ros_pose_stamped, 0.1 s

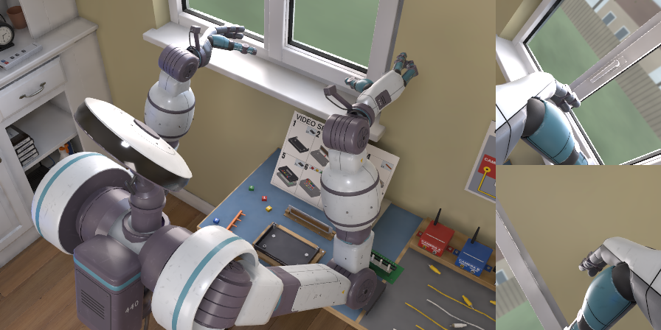R 701 -196 735, 79 55 -26, 61 -69 40, 119, tips 21 -14 152, 30 130 154, 6 130 155. L 721 242 650, 77 -60 -21, -59 -80 13, 115, tips 22 11 152, 34 -123 155, 9 -126 154. Base. Camera -398 -633 1549, 56 43 -71, 60 -80 -1
right_pose: {position: {x: 0.7010, y: -0.1962, z: 0.7349}, orientation: {x: -0.689, y: -0.391, z: -0.607, w: 0.056}}
right_gripper: {position: 0.1190}
right_thumb: {thumb_x: 0.0213, thumb_y: -0.0136, thumb_z: 0.1519}
right_index: {index_x: 0.0299, index_y: 0.1296, index_z: 0.1536}
right_middle: {middle_x: 0.0058, middle_y: 0.1303, middle_z: 0.1545}
left_pose: {position: {x: 0.7208, y: 0.2421, z: 0.6496}, orientation: {x: 0.752, y: -0.204, z: 0.579, w: 0.241}}
left_gripper: {position: 0.1153}
left_thumb: {thumb_x: 0.0215, thumb_y: 0.0112, thumb_z: 0.1525}
left_index: {index_x: 0.0337, index_y: -0.1226, index_z: 0.1548}
left_middle: {middle_x: 0.0088, middle_y: -0.1263, middle_z: 0.1544}
base: {forward: 0.0000, left: 0.0000, turn_left: 0.000}

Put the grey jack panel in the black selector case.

right_pose: {position: {x: 0.7007, y: -0.1962, z: 0.7354}, orientation: {x: -0.689, y: -0.391, z: -0.608, w: 0.056}}
right_thumb: {thumb_x: 0.0212, thumb_y: -0.0135, thumb_z: 0.1519}
left_pose: {position: {x: 0.7188, y: 0.2179, z: 0.6034}, orientation: {x: 0.784, y: -0.249, z: 0.529, w: 0.207}}
left_gripper: {position: 0.0970}
left_thumb: {thumb_x: 0.0215, thumb_y: -0.0004, thumb_z: 0.1535}
left_index: {index_x: 0.0338, index_y: -0.1127, index_z: 0.1547}
left_middle: {middle_x: 0.0088, middle_y: -0.1157, middle_z: 0.1544}
base: {forward: -0.0002, left: 0.0000, turn_left: 0.000}
